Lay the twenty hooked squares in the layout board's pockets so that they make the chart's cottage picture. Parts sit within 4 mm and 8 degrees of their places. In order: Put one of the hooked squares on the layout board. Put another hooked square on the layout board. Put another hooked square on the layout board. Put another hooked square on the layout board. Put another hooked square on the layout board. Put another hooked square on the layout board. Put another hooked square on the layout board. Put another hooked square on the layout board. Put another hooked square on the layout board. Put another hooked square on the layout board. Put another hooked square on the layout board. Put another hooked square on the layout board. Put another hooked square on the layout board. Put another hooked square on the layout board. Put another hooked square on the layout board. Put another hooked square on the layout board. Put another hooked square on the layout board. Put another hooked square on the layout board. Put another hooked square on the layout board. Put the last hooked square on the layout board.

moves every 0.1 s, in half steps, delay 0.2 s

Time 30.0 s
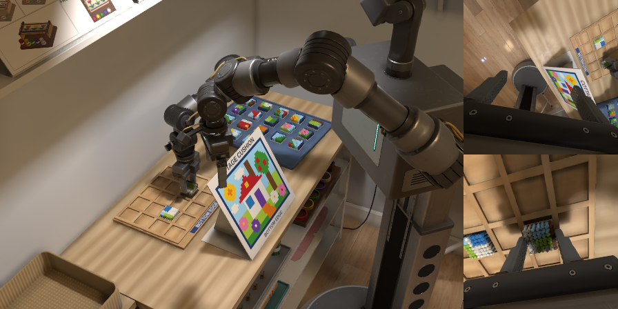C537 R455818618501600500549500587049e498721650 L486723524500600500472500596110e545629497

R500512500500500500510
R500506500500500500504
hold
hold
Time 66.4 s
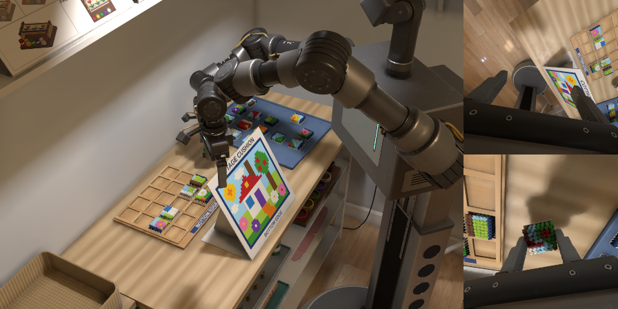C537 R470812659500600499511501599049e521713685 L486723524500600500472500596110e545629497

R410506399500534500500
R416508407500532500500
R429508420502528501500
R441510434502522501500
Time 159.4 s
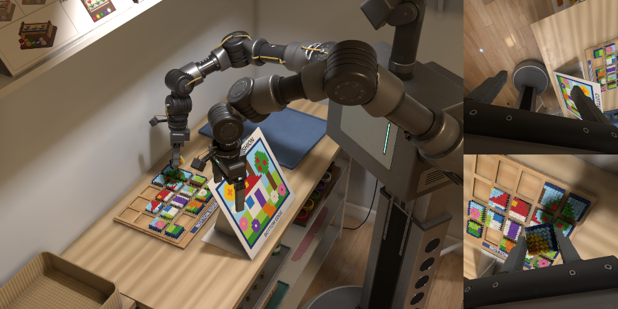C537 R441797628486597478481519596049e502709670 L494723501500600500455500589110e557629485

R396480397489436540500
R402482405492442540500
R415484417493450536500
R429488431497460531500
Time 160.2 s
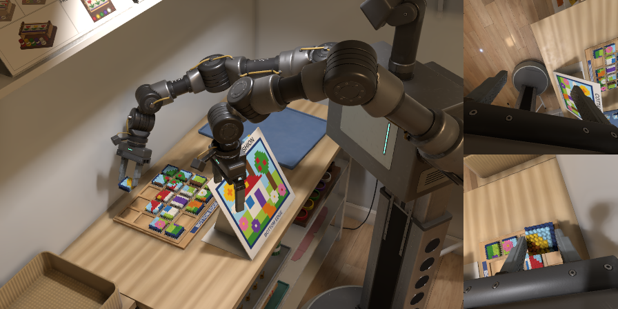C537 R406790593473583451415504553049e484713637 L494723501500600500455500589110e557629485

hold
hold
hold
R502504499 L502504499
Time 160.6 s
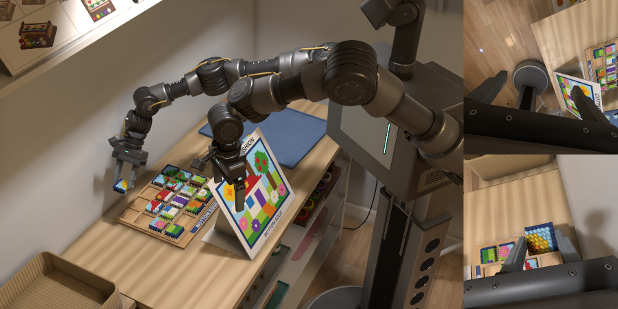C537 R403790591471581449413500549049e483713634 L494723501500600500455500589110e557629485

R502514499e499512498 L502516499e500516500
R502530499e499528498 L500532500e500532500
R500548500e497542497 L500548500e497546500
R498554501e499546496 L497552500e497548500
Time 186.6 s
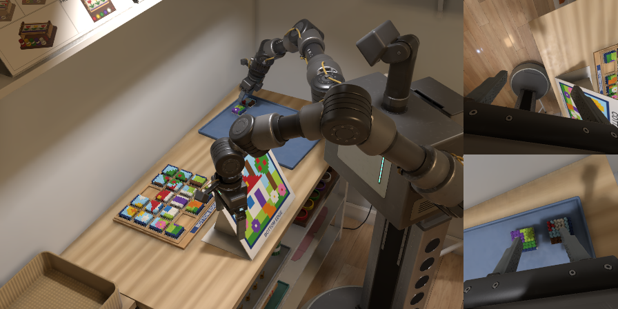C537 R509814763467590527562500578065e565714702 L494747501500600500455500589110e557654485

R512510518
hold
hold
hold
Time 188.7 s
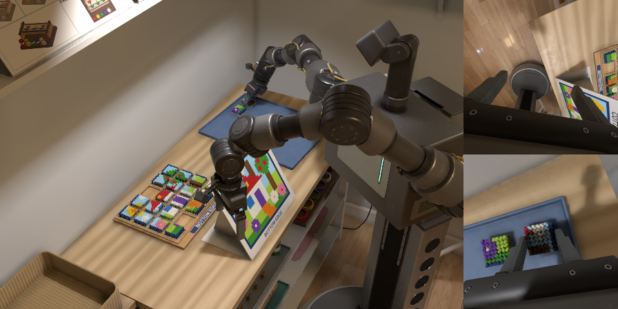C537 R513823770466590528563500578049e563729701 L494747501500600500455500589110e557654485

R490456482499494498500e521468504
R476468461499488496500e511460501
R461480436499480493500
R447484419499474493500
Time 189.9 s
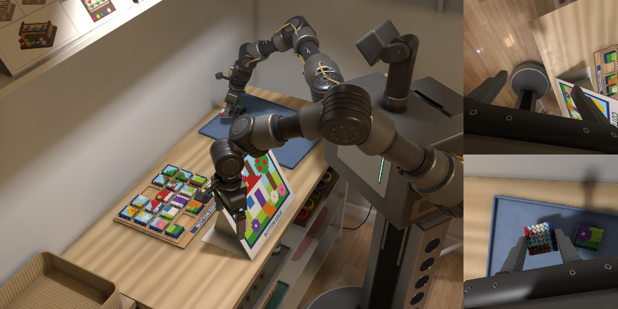C537 R487811728469595510520497598049e558711701 L494747501500600500455500589110e557654485

R423496380495460497500
R423498377495460497500
R422498378496458498500
R422500378496458498500
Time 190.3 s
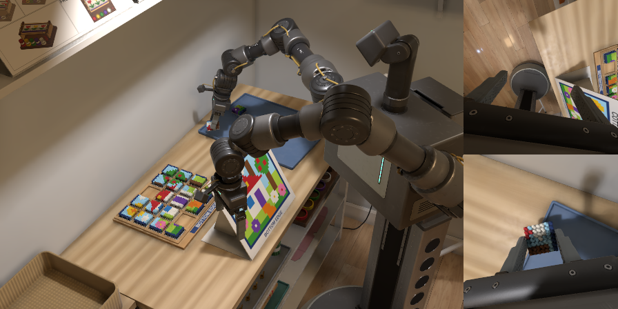C537 R472811705471596499493499600049e547711699 L494747501500600500455500589110e557654485

R424500381496460501500
R423500377494460502500
R424500378495460504500
R424500378495460504500
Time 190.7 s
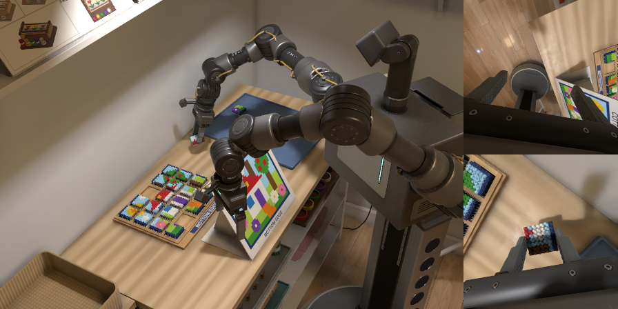C537 R457811681473596489466501594049e533715694 L494747501500600500455500589110e557654485

R424500378494460505500
R424502378494460505500e419522442
R422504378495460507500e419518432
R423504380495460509500
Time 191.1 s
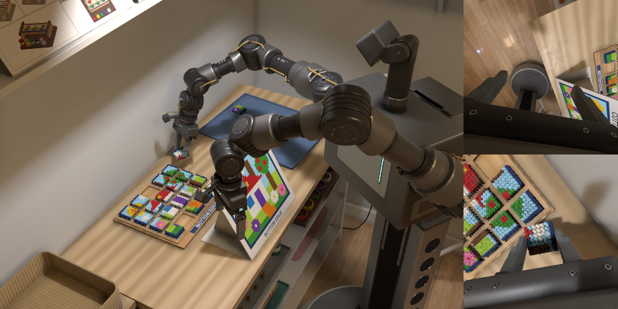C537 R443811658475594478442504581049e518720686 L494747501500600500455500589110e557654485

R427506384495462509500
R433506392495466509500
R443506407495472509500
R453508423496476508500
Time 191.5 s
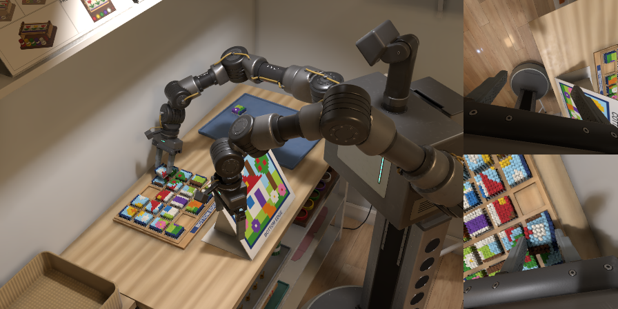C537 R428812635477592468422503563049e502724672 L494747501500600500455500589110e557654485

R466510445497482505500
R476510461498488504500
R488508482500494503500
hold
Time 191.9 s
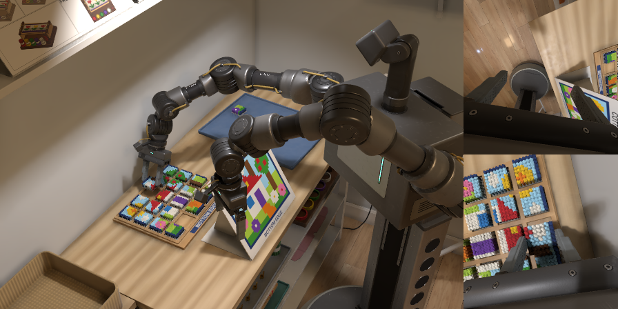C537 R419814620479590462413500550049e491728658 L494747501500600500455500589110e557654485

hold
hold
hold
R502514499
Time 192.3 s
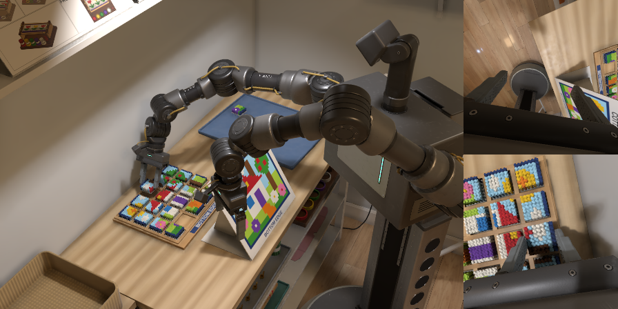C537 R419815619478590462413500549049e491728657 L494747501500600500455500589110e557654485

R502526499499500498500
R502532499
R500524500
R500518500
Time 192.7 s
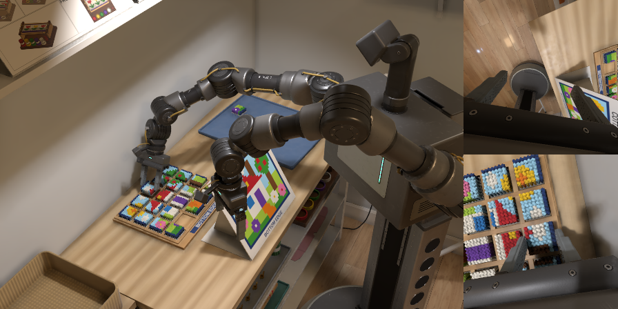C537 R419818619479590462413500549049e491729656 L494747501500600500455500589110e557654485

R500512500501500502510
R502506499501500502504
R502500499
hold
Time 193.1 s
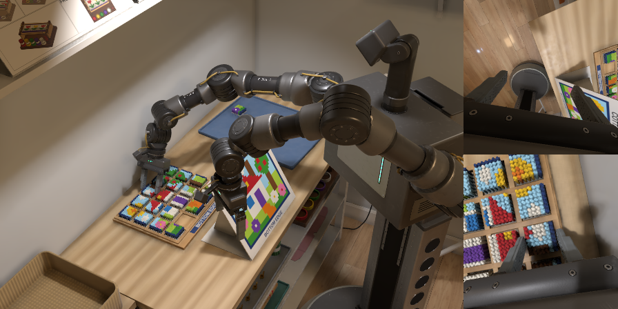C537 R419822619479590462413500549059e490732655 L494747501500600500455500589110e557654485

hold
R500492500
R500482500
R500466500
R503456503499502498500
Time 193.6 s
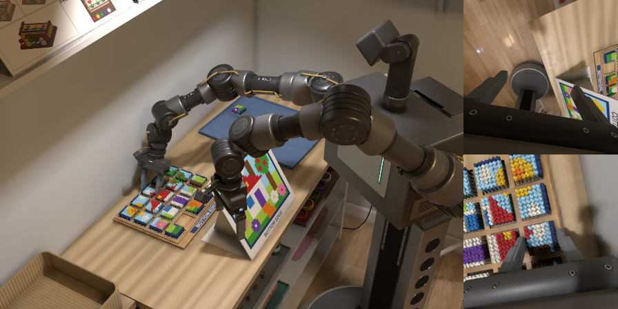C537 R419821619479590462413500549053e490732655 L494747501500600500455500589110e557654485

R517460515498510494500
R532472530498524488512
R552484551498538481500
R565488568495550475500
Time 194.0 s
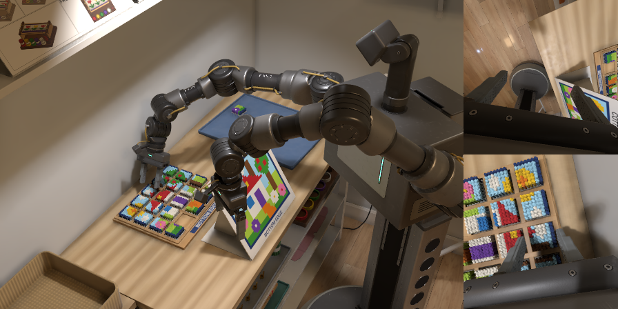C537 R420814620479590462414501551053e492728658 L494747501500600500455500589110e557654485

R578490586496562470500
R588492599496572467500
R590494605498576468500
R590496607498578468500
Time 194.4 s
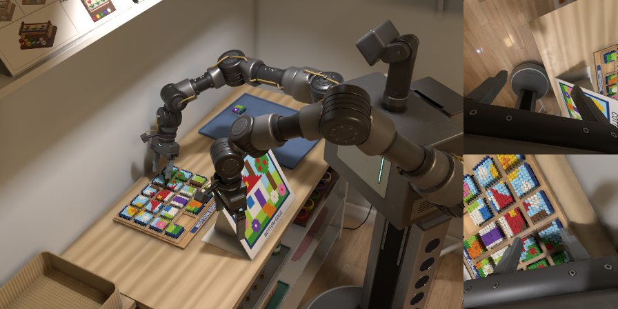C537 R431812633481592466435514575065e501725671 L494747501500600500455500589110e557654485

R587496607499578470500
R584496610500578472500
R584498612501580473500
R581500612501580473500
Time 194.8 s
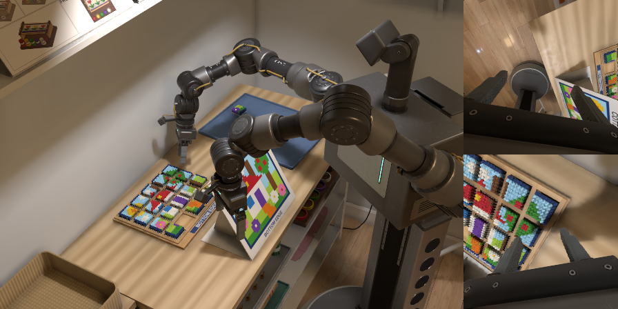C537 R450811656486596475492524597065e518720686 L494747501500600500455500589110e557654485

R579500613503582475500
R578500615504582476500e557484529 Le501500502
R576500616505582481500
R573502616506582482500
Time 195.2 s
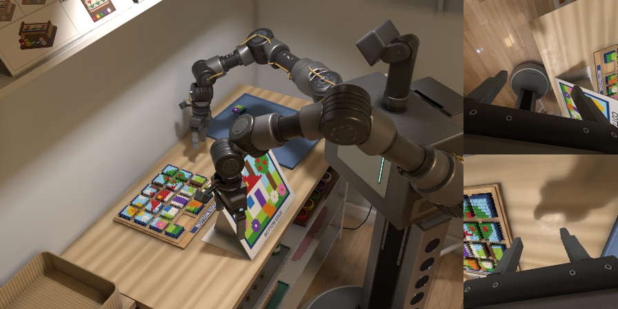C537 R464811675490598481541521589065e527716691 L494747501500600500455500589110e557654485

R571504620507582484500
R569504619507582484500
R566502619509582485500
R564504620510582487500
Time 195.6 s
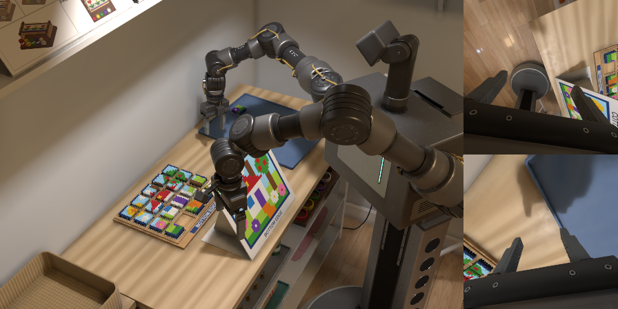C537 R478811698494599489584511554065e536713696 L494747501500600500455500589110e557654485

R562506624512582490500e508510504
R558506623514580491500
R553510619514578491500
R548512613513574494500
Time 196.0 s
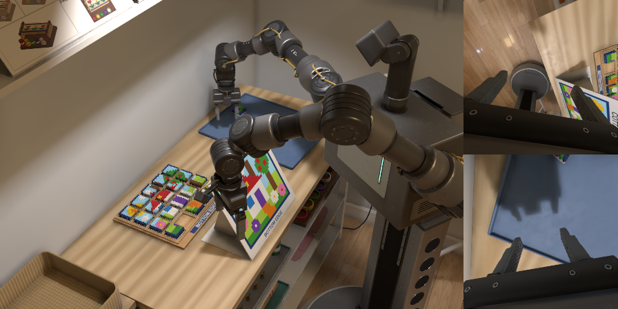C537 R491812721499600497600501502065e539713697 L494747501500600500455500589110e557654485

R535512600513564497500
R525512585512552498500
R512514562509536498500
R506514542506522498500
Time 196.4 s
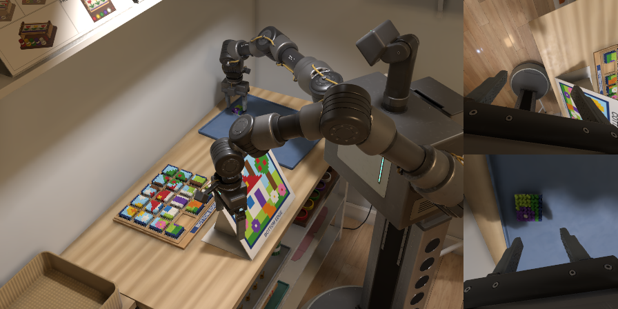C537 R501814743504600504588499453065e534717695 L494747501500600500455500589110e557654485

R501510520503510500500
hold
hold
hold
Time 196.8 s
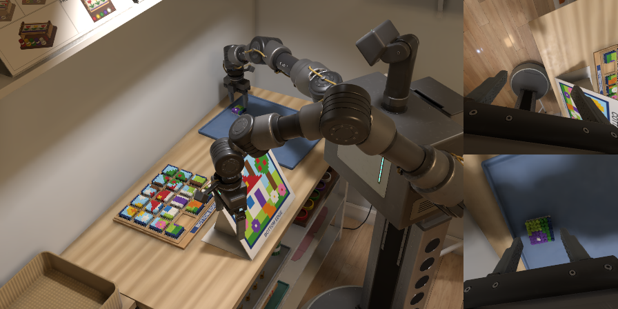C537 R502817753506600507578500438065e528722692 L494747501500600500455500589110e557654485

hold
R500516500
R501530502
R501534502
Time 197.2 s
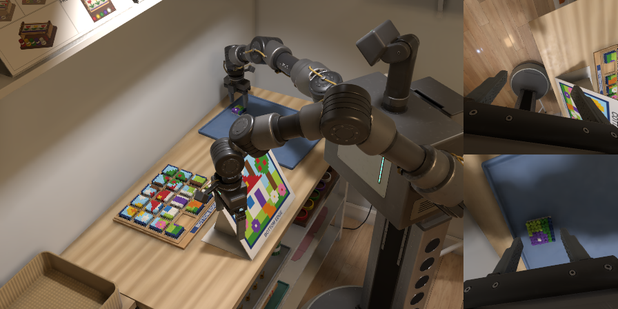C537 R502817753505600507578500437065e529722692 L494747501500600500455500589110e557654485

R502528499
R500520497
R502514499500500500460
R500506500500500500460
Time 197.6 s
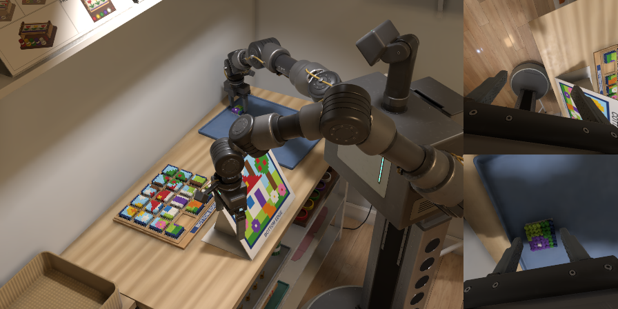C537 R502822753506600507578500438065e527724691 L494747501500600500455500589110e557654485

R500504500500500500460
R500500500498500501460
R502500499500500500490
R502500499500500500490
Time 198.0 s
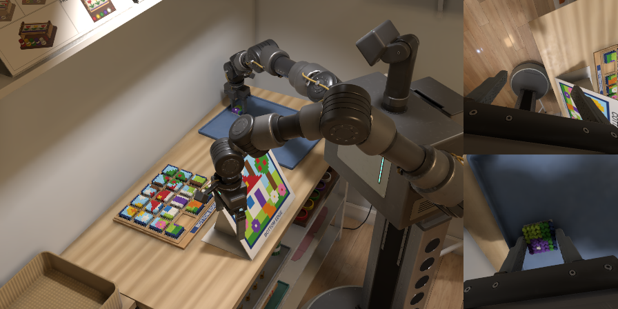C537 R502824753506600507578500437050e527726691 L494747501500600500455500589110e557654485

R500498500500500500490
R498492501
R500484503
R498468501501500502500
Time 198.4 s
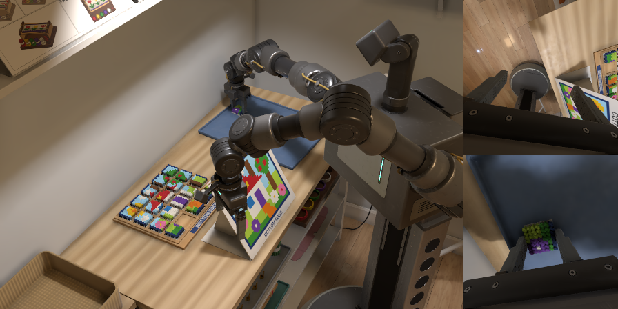C537 R502824753506600507578500437049e527726691 L494747501500600500455500589110e557654485

R499456496
R490458475
R476468458
R455478438497498497500
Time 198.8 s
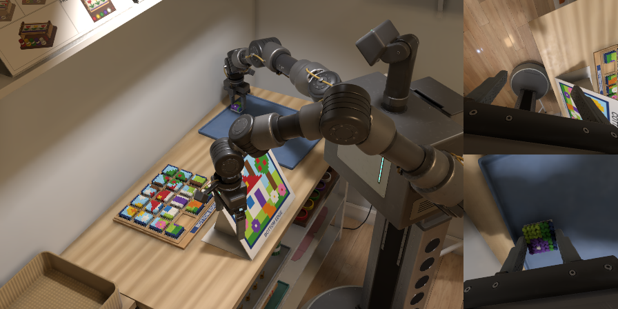C537 R502819754504600508578502438049e528722692 L494747501500600500455500589110e557654485

R442484419497496497500
R431486399499496498500
R424488384500496500500
R423488377500496500500
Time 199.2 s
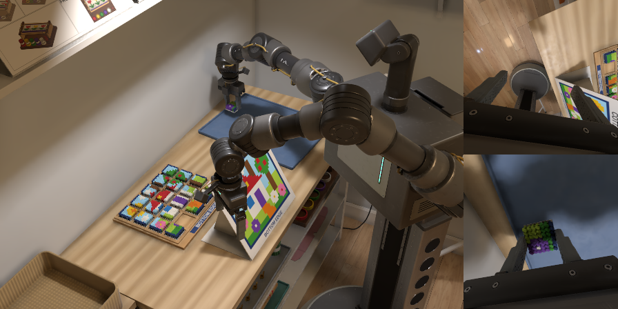C537 R494814743505600507579500438049e528720692 L494747501500600500455500589110e557654485

R424492371499496498500
R428494370499496498500
R433496366500496500500
R440496366500496500500
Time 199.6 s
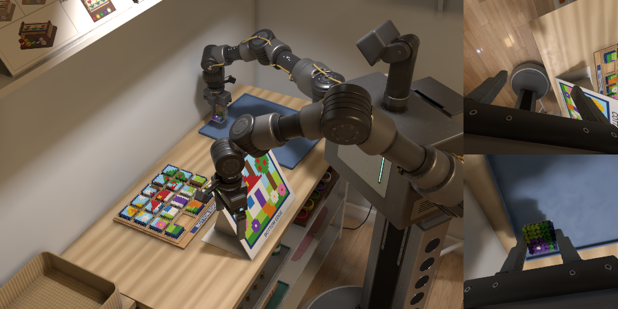C537 R480812720505600507580500440049e527718691 L494747501500600500455500589110e557654485

R446496364500496500500
R452496364497496500500
R455498362497496500500
R458500359499496498500
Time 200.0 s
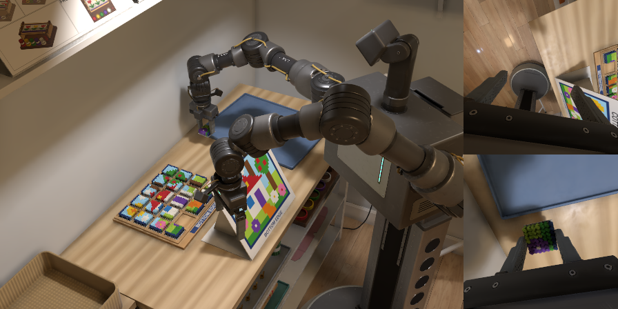C537 R468811694505600508582500443049e520718687 L494747501500600500455500589110e557654485

R462500358500496500500
R469500357500496500500
R474500357500496500500
R477502354500496500500e436498431
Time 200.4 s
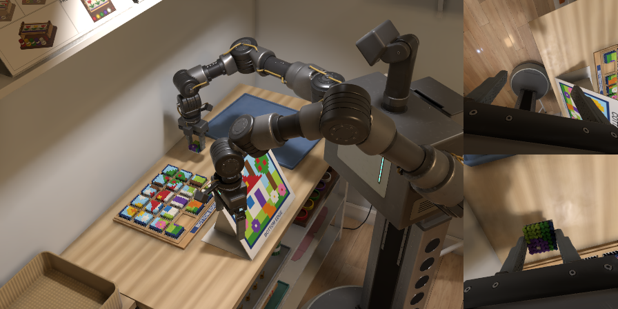C537 R459811667505600508583500445049e509720679 L494747501500600500455500589110e557654485

R480502354500496500500e434486422
R482502355498496501500e433472415
R488502355499496498500e436478405
R492504354499496498500e442488400
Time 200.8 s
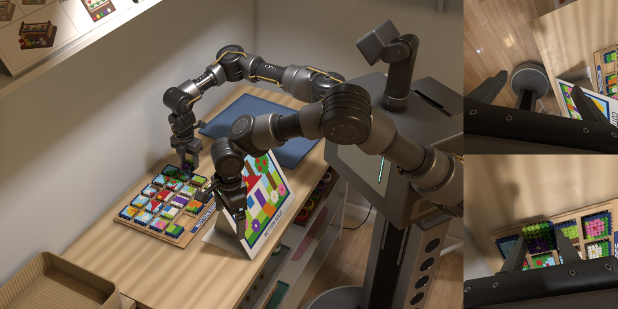C537 R455812639505600508585500447049e496720666 L494747501500600500455500589110e557654485

R495506357500496500500e448502398
R499508362e454496396
R502508369498498501500e461492398
R503508387498498501500e470496409
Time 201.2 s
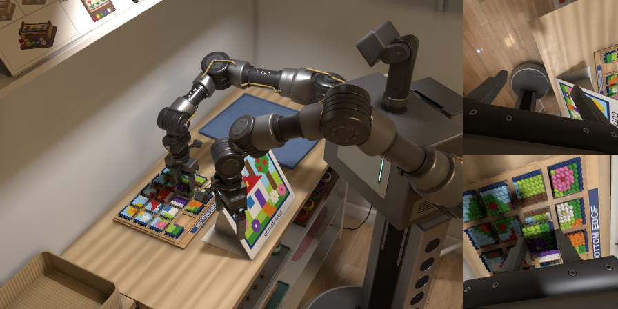C537 R453813611505600508586500449049e485717647 L494747501500600500455500589110e557654485

R502508408500498500500
R503510433500498500500
R501510453
R501508476
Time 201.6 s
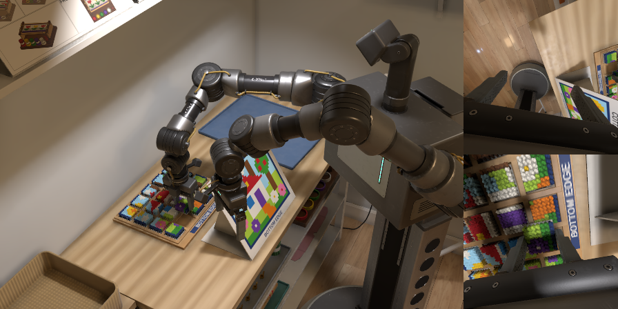C537 R453814589504600508587500450049e478717628 L494747501500600500455500589110e557654485

hold
hold
hold
R502514499
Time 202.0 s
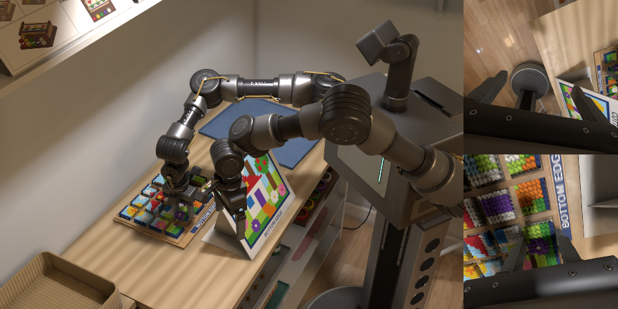C537 R453816582504600508587500451049e477718623 L494747501500600500455500589110e557654485

R502528499499498498500
R502534499
R500526500
R500518500
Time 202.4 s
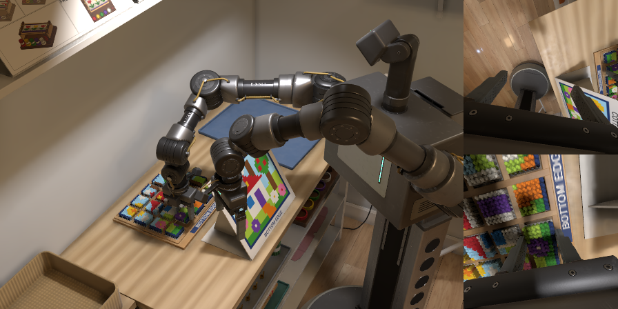C537 R453818582504600508587500451049e477720622 L494747501500600500455500589110e557654485

R500510500501500502510
R502504499501500502504
hold
hold
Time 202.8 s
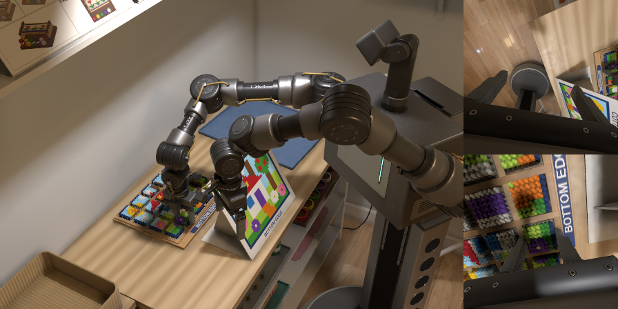C537 R453822582505600508587500452049e477722622 L494747501500600500455500589110e557654485

hold
R500492500
R500484500
R500468500
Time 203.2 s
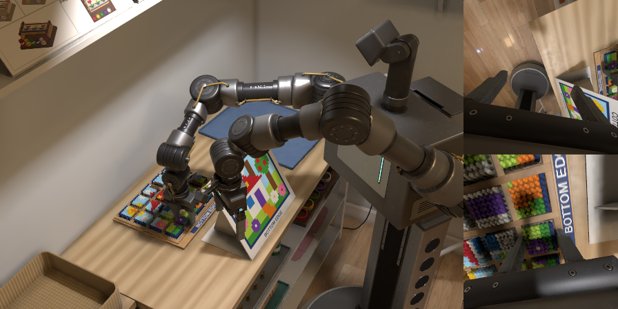C537 R453823582504600508587500452053e477723621 L494747501500600500455500589110e557654485

R500456503
R493450516
R486454537500500500540
R478456565499500498540e509464549
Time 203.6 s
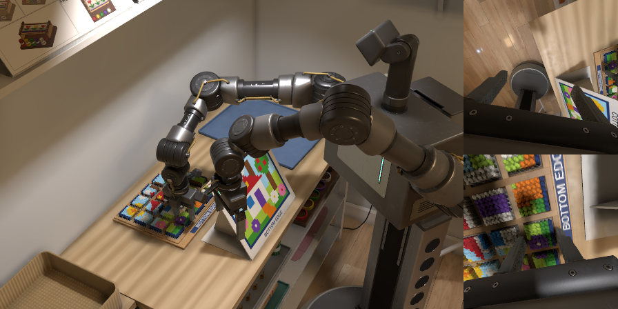C537 R453817582504600508588500452053e477720623 L494747501500600500455500589110e557654485

R475458587499500498540
R474454611500500500540
R481452626
R491450638
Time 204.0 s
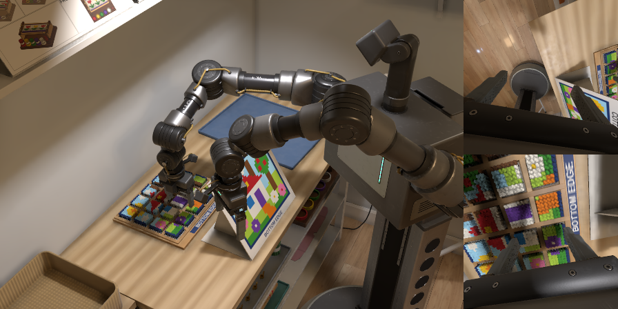C537 R449809593504600507588500452084e479713632 L494747501500600500455500589110e557654485

R505454640e547462596
R523458639e554464595
R533458633
R547460627
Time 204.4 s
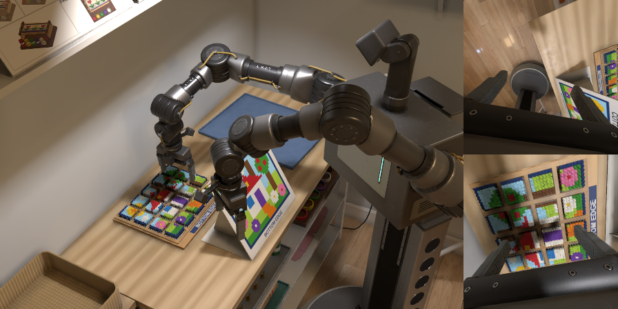C537 R447800619504600507588500452110e487708651 L494747501500600500455500589110e557654485

R553466616
R554472598e567508577
R547478577e555498556
R537482555e544486539
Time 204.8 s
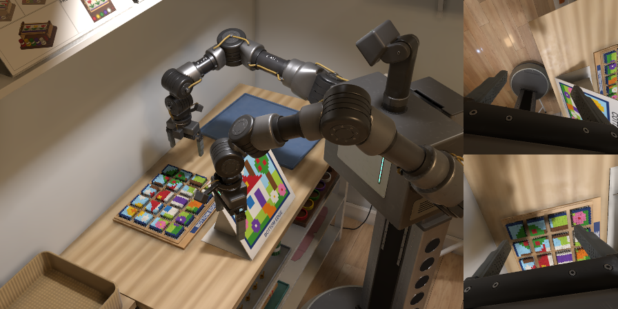C537 R455792644504600507588500452110e500705670 L494747501500600500455500589110e557654485

R527488537e530490524
R515494519e514496511
Re507494505
R501500502
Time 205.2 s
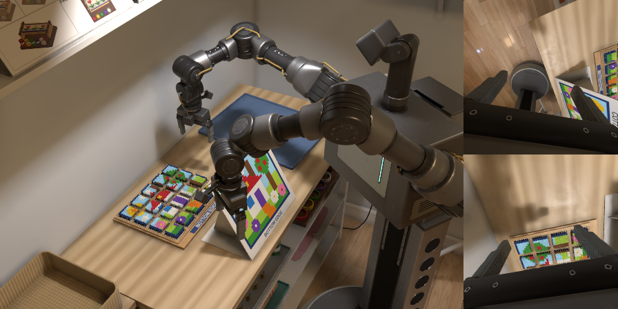C537 R463788656504600507588500452110e510705680 L494747501500600500455500589110e557654485

hold
hold
hold
hold
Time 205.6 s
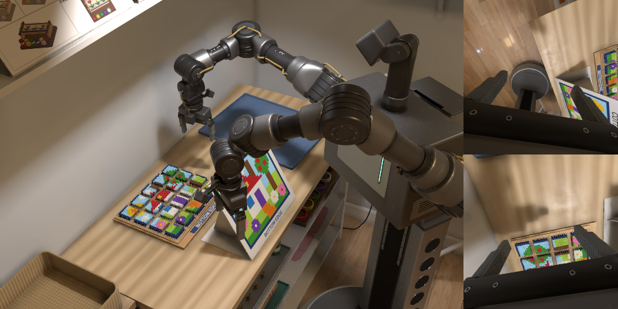C537 R464788657504600507588500452110e511704680 L494747501500600500455500589110e557654485

hold
hold
hold
hold
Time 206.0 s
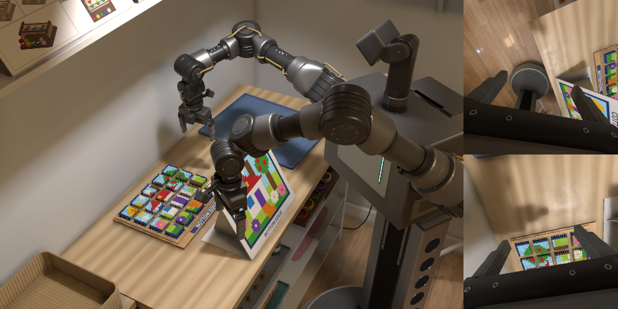C537 R464788657504600508588500452110e511704680 L494747501500600500455500589110e557654485

hold
hold
hold
hold
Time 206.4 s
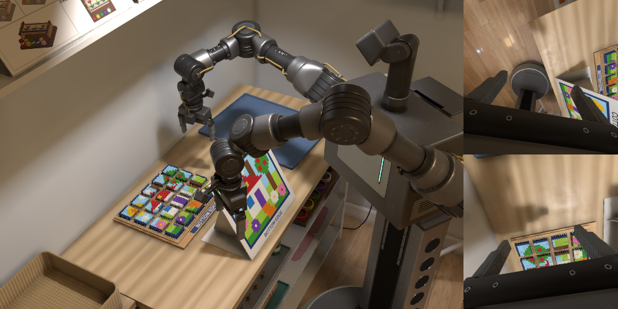C537 R464788657504600508588500452110e511704680 L494747501500600500455500589110e557654485

done
